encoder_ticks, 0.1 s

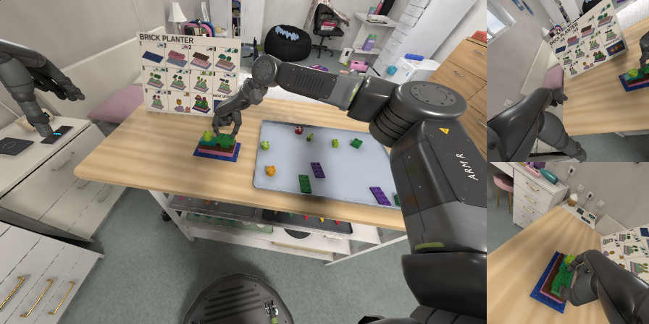R joints 109 30 -98 76 120 -58 -29, 586 -61 86, -10 4 -99, 36 93 0, 16, tips 15 32 124, 15 81 125, 6 44 65, -10 43 58, -21 41 52. L joints 98 50 -43 109 71 -111 46, 498 260 261, 0 -1 -100, -100 0 0, 96, tips 15 12 123, 21 -106 124, 4 -106 125, -13 -107 122, -28 -104 102. Torso joints 172. Base. Head -11 40. Camera 165 -16 447, 62 -15 -77, -20 -98 4
3286,2393,938,2909,3418,1392,1720,16,15,32,124,15,81,125,6,44,65,-10,43,58,-21,41,52,3164,2618,1557,3292,2857,788,2570,96,15,12,123,21,-106,124,4,-106,125,-13,-107,122,-28,-104,102,172,0,0,2048,1917,2505

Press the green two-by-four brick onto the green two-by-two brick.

3292,2397,941,2914,3419,1387,1726,29,15,15,124,15,77,125,6,43,73,-10,40,65,-21,40,58,3165,2619,1559,3294,2859,787,2572,96,15,12,123,21,-106,124,4,-106,125,-13,-107,122,-28,-104,102,173,0,0,2048,1919,2505
